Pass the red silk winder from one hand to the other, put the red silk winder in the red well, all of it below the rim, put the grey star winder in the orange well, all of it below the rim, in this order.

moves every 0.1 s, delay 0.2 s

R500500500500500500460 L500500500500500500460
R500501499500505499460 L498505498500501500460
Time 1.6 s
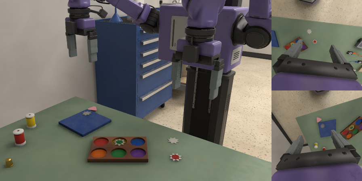C522 R454553457500600500577500436094e459497541 L535559399500600500577500436094e590471453

R501502496500512497460 L495514495500502500474
R502504492500524493489 L490527489500504500500
R503507488500535490500 L484539482500505500500
R503509486500544488500 L480548478500507500500
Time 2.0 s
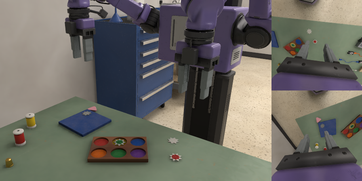C522 R454553456501600500574499433052e459497540 L535561399500600500576500435050e590472452

R503509485500548487500 L478552476500507500500
R503509485500550486500 L480555478500508500500
R504509485500550486500 L484557482499507501500
R504509485500550486500 L489554487499506501500
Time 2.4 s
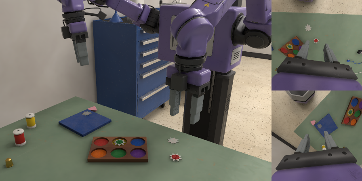C522 R455556452514599496532492405050e458501537 L528576392501600501571500430050e582480444

R504509485500549486500 L493547493499505501500
R504508486500544488500 L497533496
R503506488499536490500 L499521499
R502504491499524493500 L500510500
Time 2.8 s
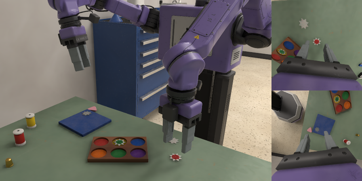C522 R456559447524596486475492403050e455506537 L525593387500600501566500425050e576491436

R501502495499513496500
R501501498
hold
hold
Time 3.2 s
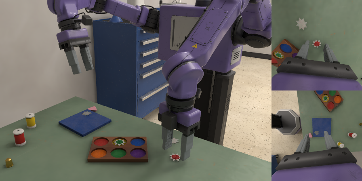C522 R456560444526594478450494413050e454509539 L525597387500600500565500424050e574494435

L500500500500500500496
L500501500
L500504500
L500506500
L500507500
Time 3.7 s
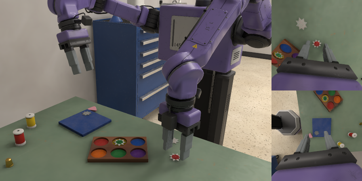C522 R457560444527594478449494414050e454509539 L525597387500600500565500424046e574494435

L499507500
L499507500
L500506500
L500505500
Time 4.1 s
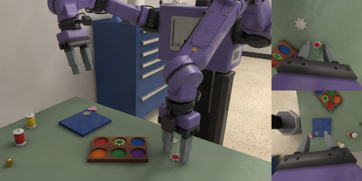C522 R457560444527594478449494414050e454509539 L525599387500600500565500424046e574496435

hold
L500503501
L500503501
L500504501
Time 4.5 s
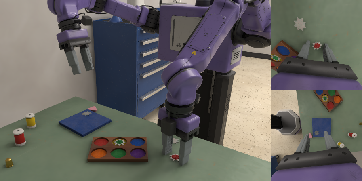C522 R457560444527594478449494414050e454509539 L524601387500600500565500424046e573497434

L500500500
hold
hold
hold
hold
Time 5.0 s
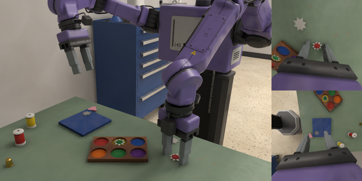C522 R457560444526594478449494414050e454509539 L524601387500600500565500424046e573497434

hold
L500500500500500500483
hold
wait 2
R501501499499500498500 L500496501502500502500
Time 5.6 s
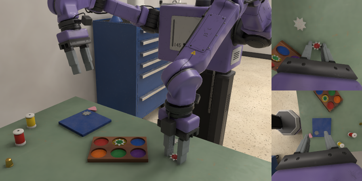C522 R457560444526594478449494414050e454509539 L524601387500600500565500424032e573497434

R502503496496501494500 L499489501505499505496
R504506492493501489500 L495480503511499511500
R506510488488502482500 L489472507518498518500
R507514485486502478500 L479467512524498524500
R507517484484503475500 L469466517527497528500
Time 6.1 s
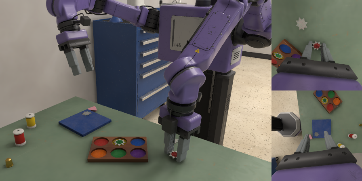C522 R457561443531592475449494414050e453511540 L524599388496600504566506425032e576496432

R506517483483503474500 L460467522528497529500
R505518483482503473500 L453470527529497529500
R505517483482503473500 L447473531529497529500
R506517483482503473500 L443477533529497529500
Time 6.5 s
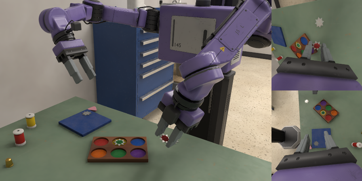C522 R460566438552576460445494417050e449522542 L516588392469590530561543433032e589499424

R508516482483503473500 L442480534529496530500
R511515481483503473500 L443483534529496530500
R513513480483504473500 L445486533529496530500
R517511479483504473500 L449489531529496530500
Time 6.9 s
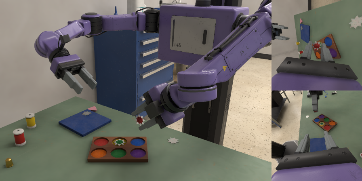C522 R461570433567552447441494419050e448536542 L500581402446567551546574451032e591510417

R519508479484503475500 L456492527527496528500
R519505481486502479500e518541485 L466495521523496524500
R517503484490502485500e516533487 L477497514517497518500
R513501489e512524493 L486499510511498511500
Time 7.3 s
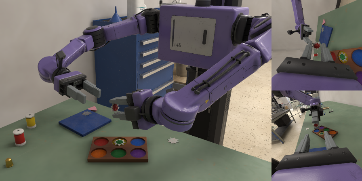C522 R466575425576516438437498422050e452551538 L481576414427523565516597484032e587528415

R508500494497501496500 L493499506
L496500504
hold
hold
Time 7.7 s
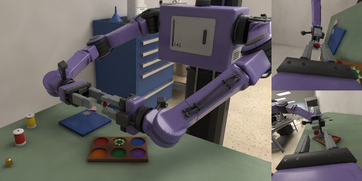C522 R471576421577500436436500423050e456559534 L475576417424501565500600500032e584538416

L500500500
hold
R501500500500500500492
R503500497
R507500494
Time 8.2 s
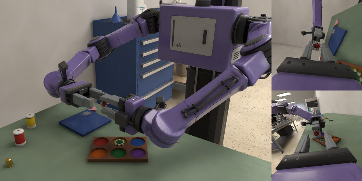C522 R471576421576499436436500424050e457560534 L475576418424500565500600500032e584539417

R511500491
R512500490
R510500492
R506500495
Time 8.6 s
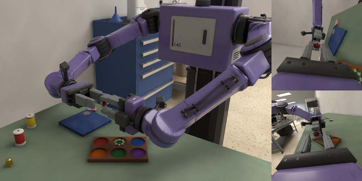C522 R473576419577499436436500423042e457560533 L475576418424500565500600500032e584539417

hold
R501500499
hold
R500500500500500500487
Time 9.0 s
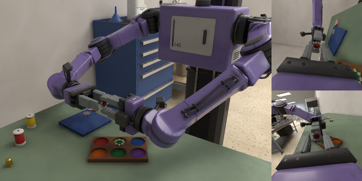C522 R475576417577499436436500423042e458560531 L475576418424500565500600500032e584539417

hold
hold
hold
R500500500500500500496
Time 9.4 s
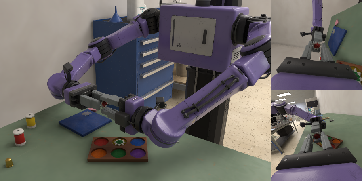C522 R475576417577499436436500423032e458560531 L475576418424500565500600500032e584539417

hold
hold
L500500501500500500510
L500500501500500500508
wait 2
R498499502502501501500 L504499497
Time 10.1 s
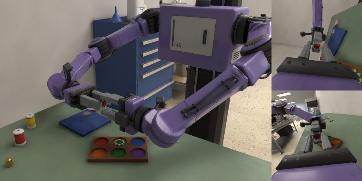C522 R475576417577499436436500423032e458560531 L475576418424500565500600500040e584539417

R494499506504503502500 L512499490
R490500507510506505500 L525496484
R490501506518511509500 L540490479
R492502501526515512500 L553483478
R496503496531518514500 L560477479
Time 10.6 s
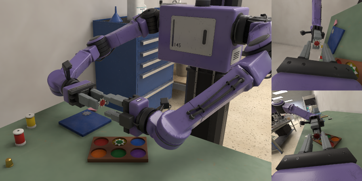C522 R473576419574506433433503426031e456559534 L479575415423500564500600500040e586538416

R498505492532519515500 L562474482
R500507487532519515500 L562472484
R501509484532520515500 L557474486
R502511481532520515500 L548478488
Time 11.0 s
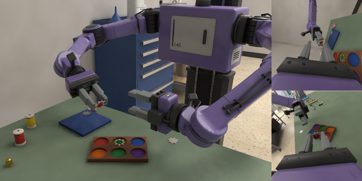C522 R472577417557539428419513443031e450547540 L497568408423500564500600500040e602532411

R503514479533520516500 L535485491
R502517478533520516500 L520491495
R502520478533520516500
R502523480533521517500
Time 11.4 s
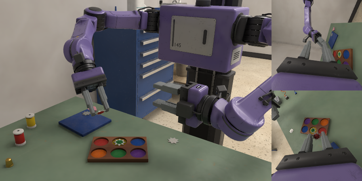C522 R473581411534571438407516466031e453528530 L512562404423500564500600500040e617526411

R502523482531519516500 L501500500
R503522486526517514500
R504517490519512510500
R504513495
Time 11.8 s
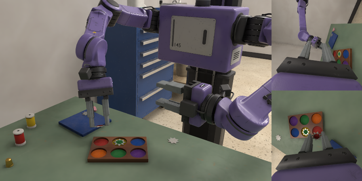C522 R473589405508593464401506492031e470519509 L514561404424500564500600500040e619526411

R504509498 L499500501
hold
hold
hold
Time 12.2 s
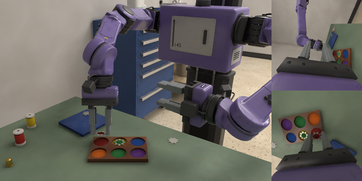C522 R474593403499597475400499500031e484525499 L514561404424500565500600500040e619526411

hold
hold
R500504499
R500507498
R500510497
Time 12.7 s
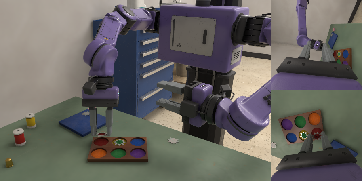C522 R474593403500597475400500500031e485525498 L514561404424500565500600500040e619526411

R500509497
R500507497
R500504498499500500510
R500503499499500500509
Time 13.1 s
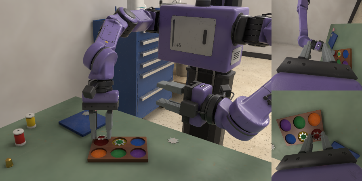C522 R474595402500597475400500500031e486528497 L514561404424500565500600500040e619526411

hold
hold
R500498501501501500510
R499491506502503500500
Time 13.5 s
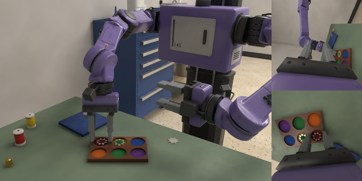C522 R474597401500597475400500500040e486529497 L514561404424500565500600500040e619526411

R498482513503506499500
R492474528505510499500
R487471542507513498500e471453527
R481474554508515498500e468450534
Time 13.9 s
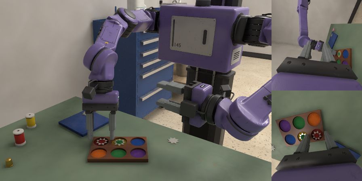C522 R474595403499597476400500503050e485527498 L514561404424500565500600500040e619526411

R478480560508515497500
R475488563508515497500
R473495563509515497500
R471505562510516498500
